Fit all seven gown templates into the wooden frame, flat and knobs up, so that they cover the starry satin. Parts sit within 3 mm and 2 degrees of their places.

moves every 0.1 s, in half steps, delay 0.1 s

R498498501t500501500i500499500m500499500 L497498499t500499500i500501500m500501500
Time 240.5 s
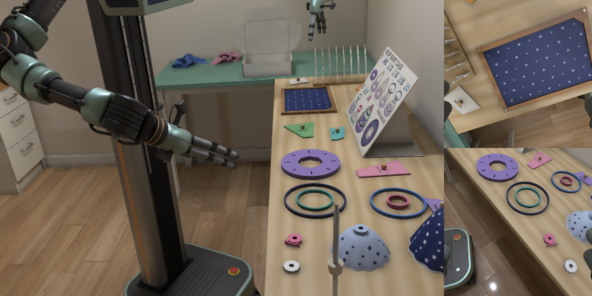C525 R482608469559565548573484433126t500425646i512574647m488574647e382544478 L594600733500600500450500413126t500575645i512426647m488426647e527522694

R496500508498502501500t500509500i500491500m500491500 L501506491507500502500t500491500i500509500m500509500
R495504521496506501500t500512500i500488500m500488500 L507522478514502503500t500488500i500512500m500512500
R491510535494510502500t500511500i500489500m500489500 L515544460526504508500t500489500i500511500m500511500
R490514548493514505500t500508499i500490499m500490499 L523562441535506509500t500492500i500511500m500511500
R488518562491516505500t500506500i500489500m500489500 L527570422541508502500t500493500i500511500m500511500
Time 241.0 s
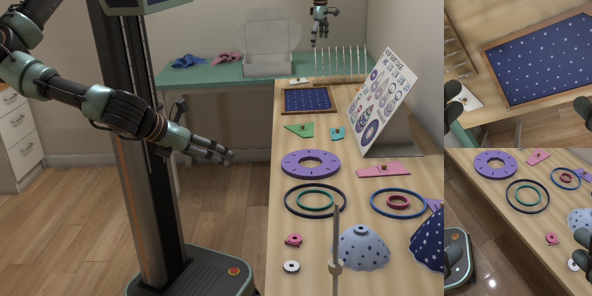C525 R481611476560568541568483429103t500439646i512559647m488559647e377542479 L597609726496598517448512416104t500562646i512440647m488440647e527530690

R486518573491520505500t500506500i500489500m500489500 L521570412540512494500t500494500i500511500m500511500
R481518577494520506500t500506500i500488500m500488500 L507564408532516484500t500494500i500511500m500511500
R481514571498518505500t500507500i500489500m500489500 L493548415520518474500t500494500i500511500m500511500
R481512564499516504500t500508500i500489500m500489500 L482538419511518466500t500493500i500511500m500511500
R478512568502516506500t500508500i500488500m500488500 L472532412504522458500t500492500i500511500m500511500
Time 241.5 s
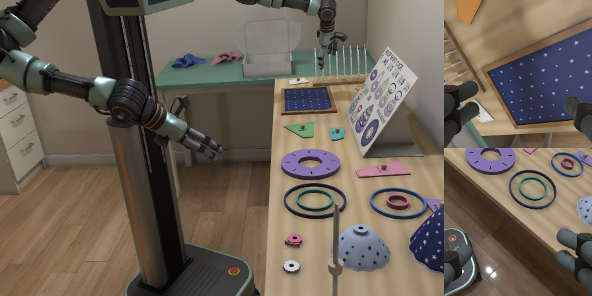C525 R478615494562573528557483419077t500448646i512543647m488543647e368544492 L599624704515590540443542429078t500552646i512457647m488457647e516543689

R475512571505516507500t500509500i500488500m500488500 L465526404498526454500t500491500i500512500m500512500
R472512574508518510500t500509500i500488500m500488500 L456520395494528453500t500491500i500512500m500512500
R468512577510518511500t500509500i500488500m500488500 L450516391490528455500t500491500i500512500m500512500
R467512578515518512500t500511500i500488500m500488500 L447512387488526462500t500491500i500513500m500513500
R465510579519516510500t500512500i500494500m500494500 L445508390487526471500t500489500i500506500m500506500
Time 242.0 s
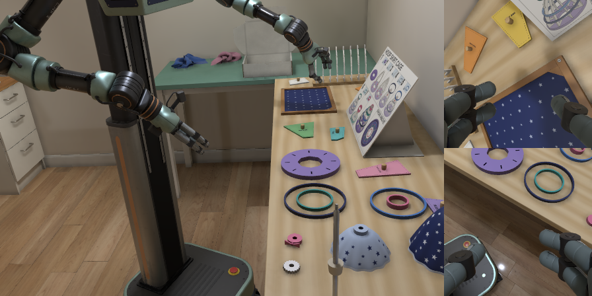C525 R471619513560576524544493410046t500462646i512525647m488525647e362549516 L588629677557577527447560440047t500539646i512474647m488474647e495545696

R461510580519516512500t500512500i500495500m500495500 L447504387486524478500t500488500i500506500m500506500
R460510578521514511500t500513500 L448502391484524485500t500487500
R458508577522514513500t500504499i500494499m500494499 L447502389482524492500t500496499i500505499m500505499
R456506573524512513500t500513495i500488496m500488496 L447502394483524495500t500487495i500512496m500512496
R456506567524512513500t500505499i500497499m500497499 L448500391484522497500t500495499i500503499m500503499
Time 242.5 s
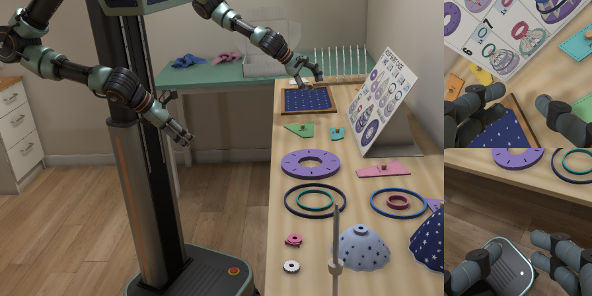C525 R460621534556577530531515406022t500477645i512516646m488516646e359546542 L574630648570572503443558443024t500524645i512483646m488483646e477554690

R460504559522510513500t500502501i500504501m500504501 L449498395483522500500t500487497i500507498m500507498
R466502548519506510500 L457498409485520501500t500501502i500494502m500494502
R471502538515504507500i500504501m500504501 L465498427488516502500
R481502524510502505500 L479500454492510501500t500505502
L493500481
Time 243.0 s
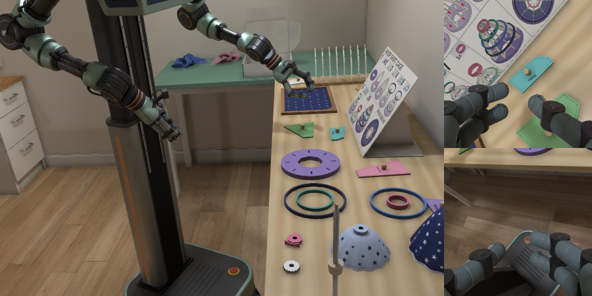C525 R452622546552576539523531408023t500479646i512519647m488519647e358540552 L564630627569571484434552446021t500520645i512481646m488481646e465560681

L499502496
hold
hold
L500498500
B501500500
B509500500
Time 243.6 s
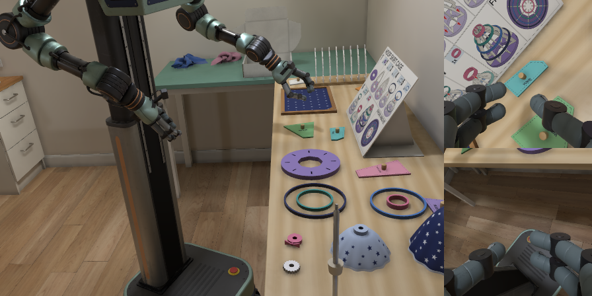C525 R452622546551576539523531408023t500479646i512519647m488519647e358541552 L564630626569571484434552446023t500521645i512481647m488481647e465560681

B523499500
B539499500
B551499500
B558499500
B562498500
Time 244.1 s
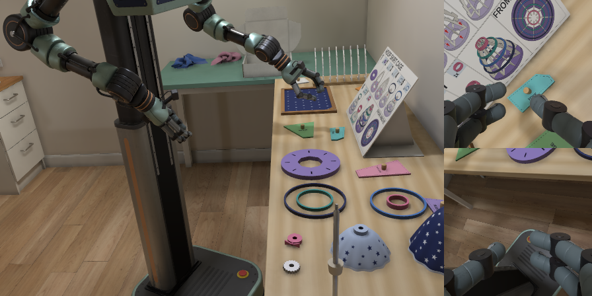C525 R466622538552576539523531408023t500479646i512519647m488519647e376541541 L578630618569571484434552446023t500521645i512481647m488481647e483560670

R498498501 B559498500
B553498500
B543499499
B528500499
B514500500
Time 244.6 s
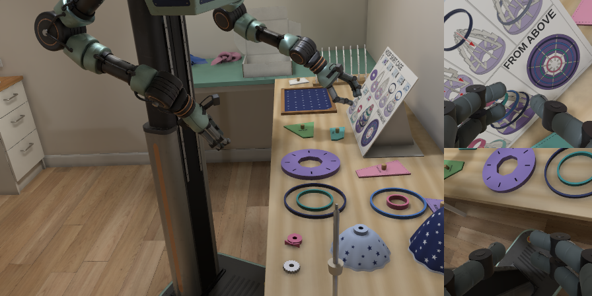C525 R491622523551577539523532408023t500479646i512519647m488519647e397540529 L603630602569571484434552446023t500521645i512481647m488481647e504560657

hold
hold
hold
hold
hold
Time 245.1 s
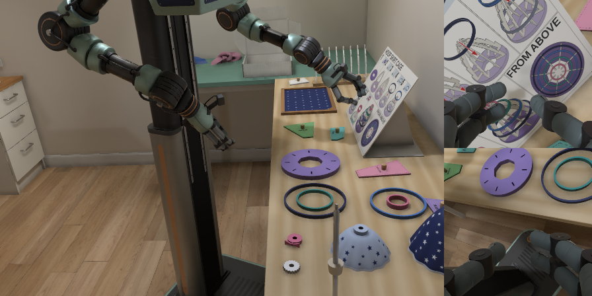C525 R491622523552576539523531408023t500479646i512519647m488519647e397540528 L602630603569570484434552446023t500521645i512481647m488481647e504560657

L501506478497502503500 B500500500
L492510460493504505500
L483516440489506504500
L478520423486508507500
L477526408484512510500
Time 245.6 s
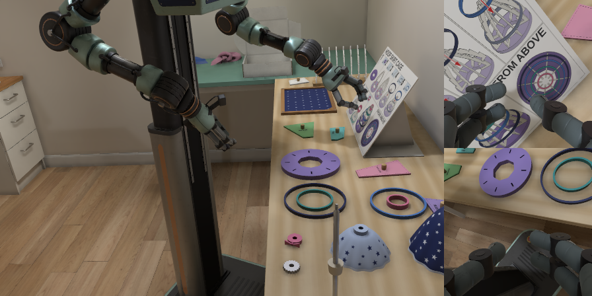C525 R491622522551577539523531408023t500479646i512519647m488519647e397540528 L601633593566571477431547445023t500521645i512481647m488481647e500565647

L482530398488514513500
L487534392493516517500
L493538392500516519500
L503544397510518522500
L515548401520518527500
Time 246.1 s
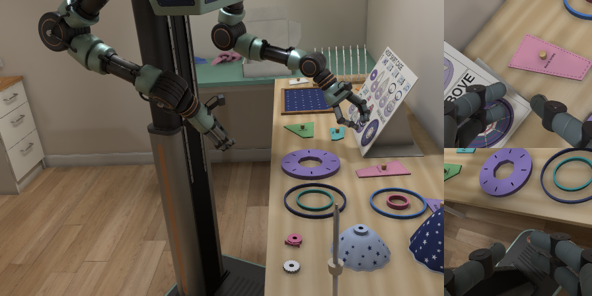C525 R491622522551577539523531408023t500479646i512519647m488519647e397540528 L596642566552578466419533452023t500521645i512480647m488481647e501575621

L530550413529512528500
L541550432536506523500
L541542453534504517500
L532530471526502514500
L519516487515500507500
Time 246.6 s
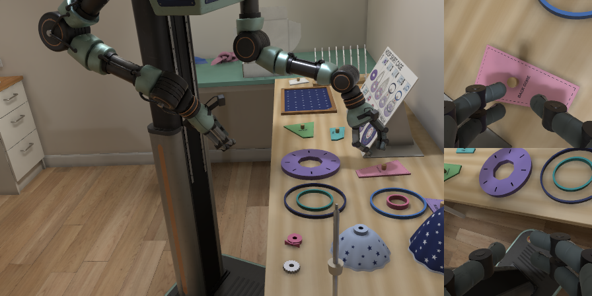C525 R492622522551576539523531408023t500479646i512519647m488519647e397540528 L604655548533593486409527467023t500521645i512480647m488480647e522577595

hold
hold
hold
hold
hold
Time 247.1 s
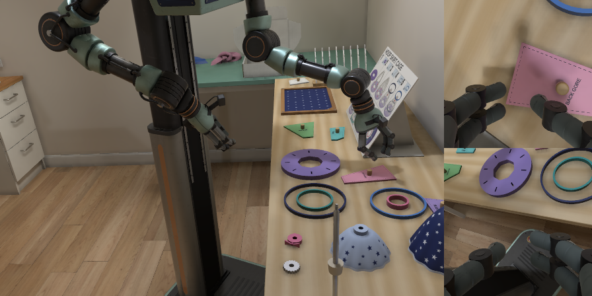C525 R491622522551576539523531408023t500479646i512519647m488519647e397540528 L606656547531594490409527468023t500521645i512480647m488480647e524576594

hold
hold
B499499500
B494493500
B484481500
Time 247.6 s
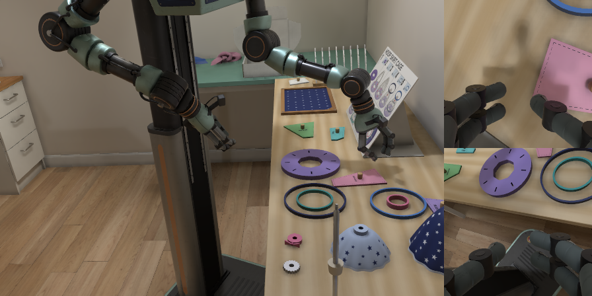C525 R491622522551577539523531408023t500479646i512519647m488519647e396540528 L606656547531594490409527468023t500521645i512480647m488480647e523576594

B474469500
B469464500
B470466500
B476473500
B488486500
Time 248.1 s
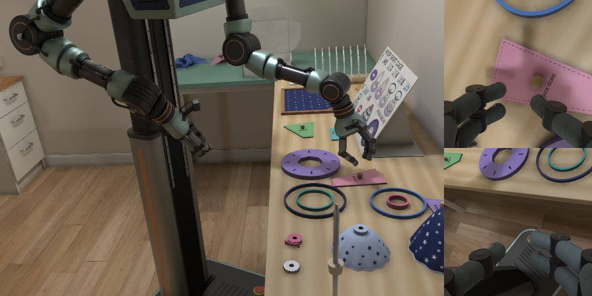C525 R470622515552576539523532408023t500479646i512519647m488519647e376540521 L584655540532594490409527468023t500521645i512480647m488480647e502576586

hold
hold
hold
hold
hold
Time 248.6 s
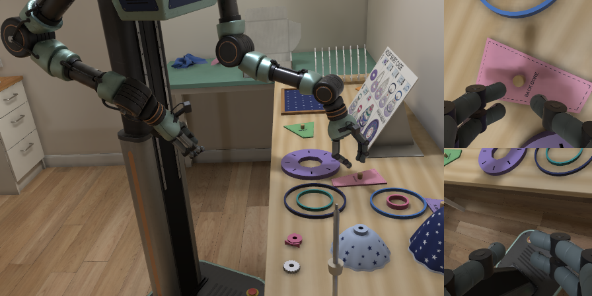C525 R471622515551577539523531408023t500479646i512519647m488519647e375540520 L585657540531595490409526468023t500521645i512480647m488480647e502576586

hold
hold
hold
hold
hold
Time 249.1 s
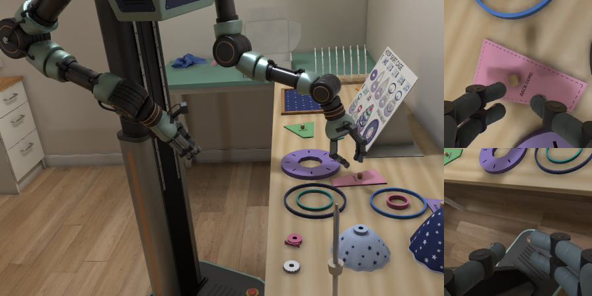C525 R469622514551576539523531408023t500479646i512519647m488519647e375540520 L583656539531594490409527468023t500521645i512480647m488480647e501576586

L498496505487490498500
L493492509473480497500
L487492517458466496500
L488492519445456496500
L487494522438450499500
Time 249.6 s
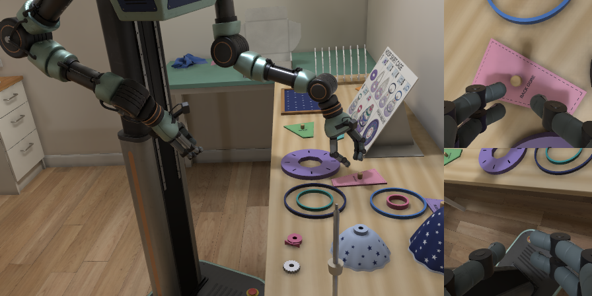C525 R469622514551576539523531408023t500479646i512519647m488519647e375540520 L582655541536590476417519447023t500521645i512480647m488480647e496578596

L488496519434448500500
L490502512436448504500
L492508507443452506500
L495510504454460508500
L497512503468472505500
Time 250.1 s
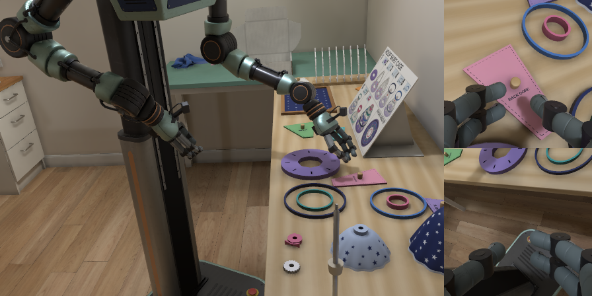C525 R469622515551576539523531408023t500479646i512519647m488519647e375540520 L580655544550571451449478417023t500521645i512480647m488480647e489577608

L501508502482484502500
hold
hold
L499498498
L499498498501502502500
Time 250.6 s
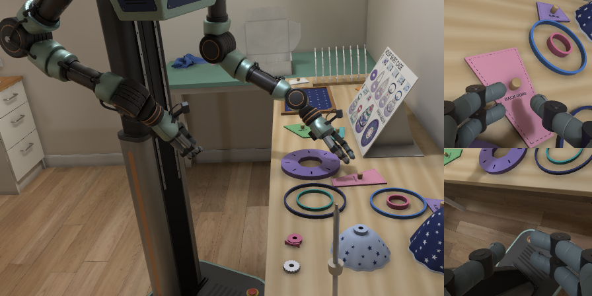C525 R469622515551576539523531408023t500479646i512519647m488519647e375540520 L580656544554566448458467415023t500521645i512480647m488480647e489577608

L505500492508502510500
L514500486520500520500
L522502479531500531500
L525504476538500540500
L530506472544500544500
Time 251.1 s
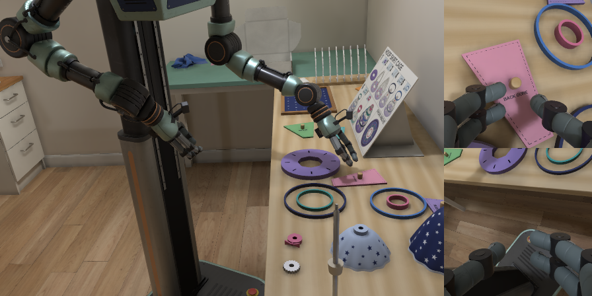C525 R469622515551576539523531408023t500479646i512519647m488519647e375540520 L583657541538584462464476410023t500521645i512480647m488480647e498578600

L530506472544500544500
L525506476541500543500
L516512486535500538500
L509518490529500532500
L503522497523500523500t500496500i500504500m500504500
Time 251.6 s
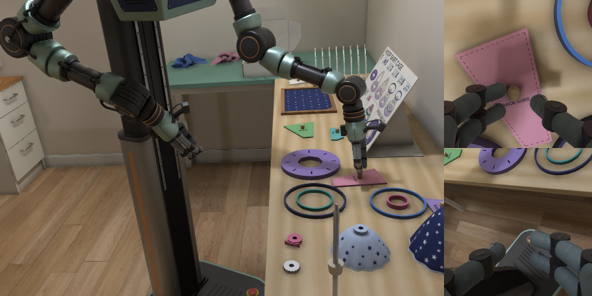C525 R469622514551576539523531408023t500479646i512519647m488519647e375540520 L588661536506600494469496405023t500521645i512480647m488480647e524571579

L498524501514500514500t500497499i500502499m500502499
L496524501t500497500i500503500m500503500
L497514503t500496500i500505500m500505500
L499504503
Lt500496500i500505500m500505500
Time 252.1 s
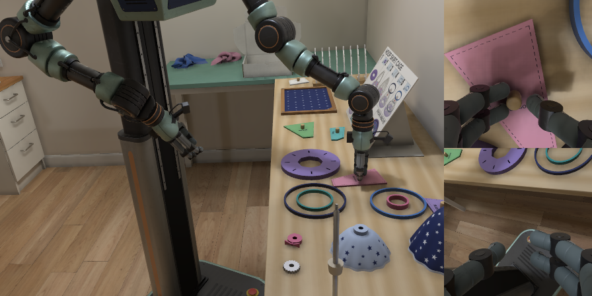C525 R469622514551576539523531408023t500479646i512519647m488519647e375540520 L588666536499600500469500405012t500515645i512486647m488486647e533565574

Lt500496500i500505500m500505500
Lt500496500i500505500m500505500
Lt500498500i500505500m500505500
Li500502499m500501499
Lt500497499m500502499
Lt500495498i500503498m500503498
Lm500503499
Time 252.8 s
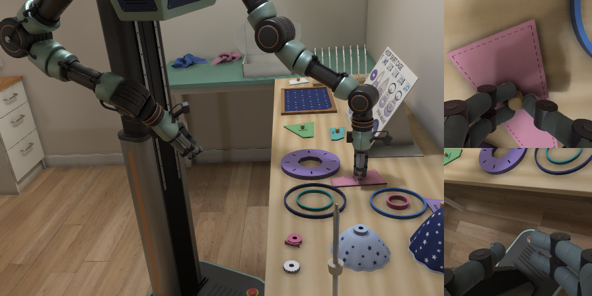C525 R469622514551576539523531408023t500479646i512519647m488519647e375540520 L588666536500600500469500405006t500512646i512489647m488490647e533565574

hold
hold
hold
L498498501
L496496501
hold
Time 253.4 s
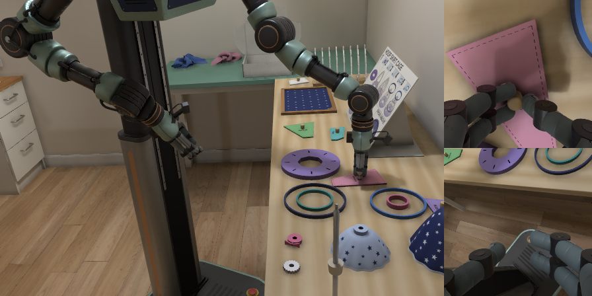C525 R469622514551576539523531408023t500479646i512519647m488519647e375540520 L588666536500600500469500405005t500512645i512490647m488490647e532565574

hold
hold
L499480503
L496462506
L480452520503502501500
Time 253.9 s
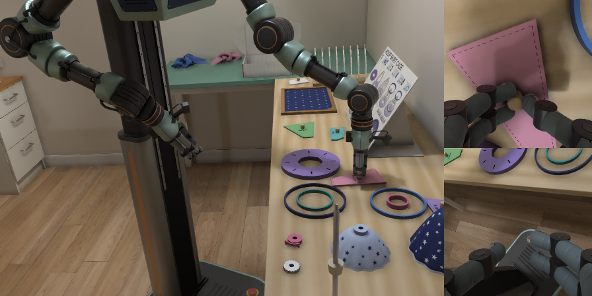C525 R469622514551576539523531408023t500479646i512519647m488519647e375540520 L588663536500600500469500405005t500512645i512490647m488490647e529568576

L464448536503504501500
L448448551501506502500
L435448566501510504500
L422460577503514501500
L412478581502518499500
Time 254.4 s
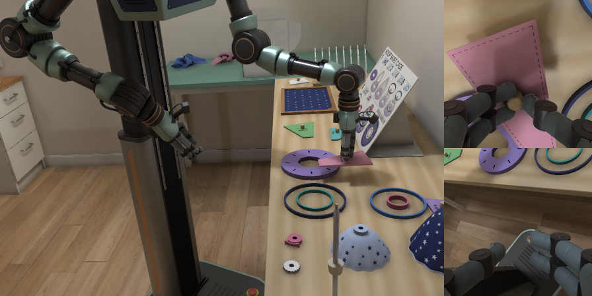C525 R469622514551576539523531408023t500479646i512519647m488519647e375540520 L576650548498600502463501407005t500512645i512490647m488490647e508577590

L408498580502520499500
L408512580499522498500
L409518578499522498500
L414520574499520498500
L427516563500518500500
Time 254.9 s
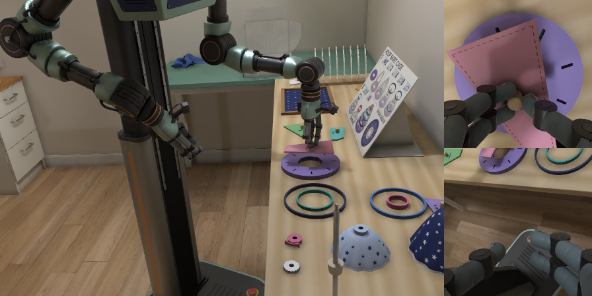C525 R469622514551576539523531408023t500479646i512519647m488519647e375540520 L553651569501600502447502415005t500512645i512490647m488490647e483576608

L442512551498514501500
L464508530498510501500
L484504514
hold
hold
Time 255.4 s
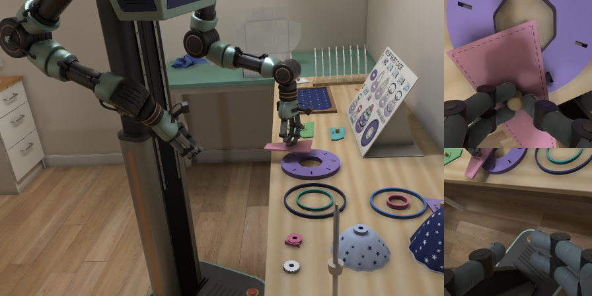C525 R469622515551576539523531408023t500479646i512519647m488519647e375540520 L542654579501600500439501421005t500512645i512490647m488490647e476573616

hold
hold
hold
L501500497
hold
L502500499
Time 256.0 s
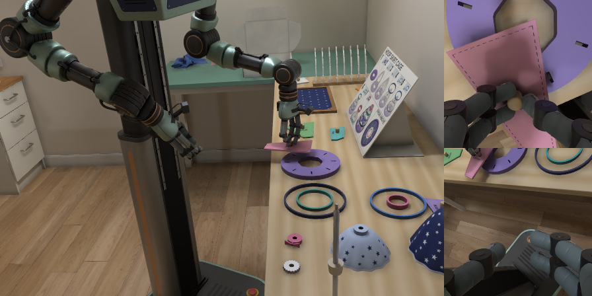C525 R469622515551576539523531408023t500479646i512519647m488519647e375540520 L542654578501600501439501421005t500512645i512490647m488490647e476573616

hold
hold
B500502501
B500509504
B501519508
B502530512
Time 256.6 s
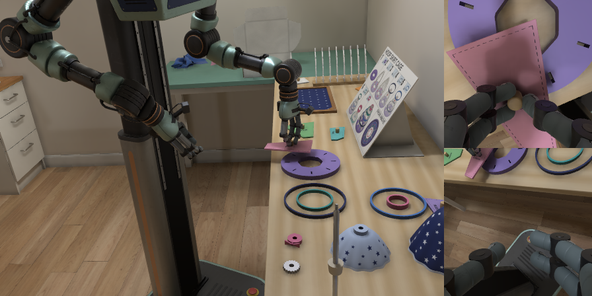C525 R470622516551576540524532408023t500479646i512519647m488519647e377540522 L543654580501600501440501420005t500512645i512490647m488490647e477573619

B502540516
B502548520
B503556523
B503561525
B503565527
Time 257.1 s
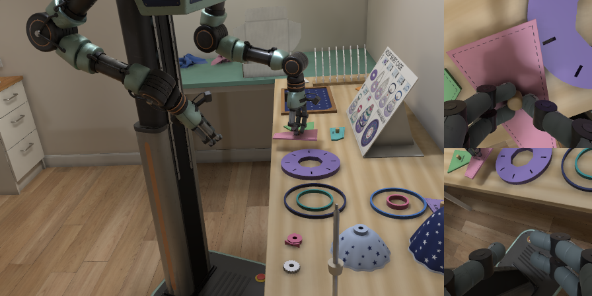C525 R486622538548576543530531410023t500479646i512519647m488519647e394540539 L554654607501600501445501416005t500512645i512490647m488490647e487573643

B503568529
B503570529
B503570529
B503569529
B503566528
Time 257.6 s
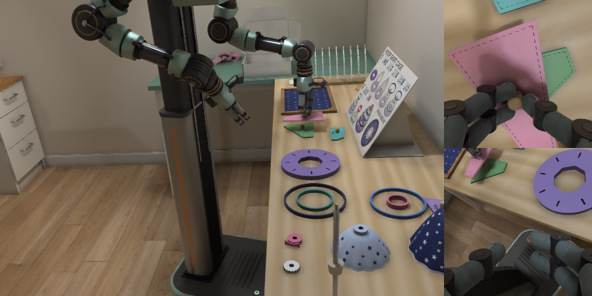C525 R507622573543577547539531414023t500479646i512519647m488519647e415540564 L567654648500600501454501411005t500512645i512490647m488490647e496573677

B502563526
B502556523
B502548520
B502539517
B502531513
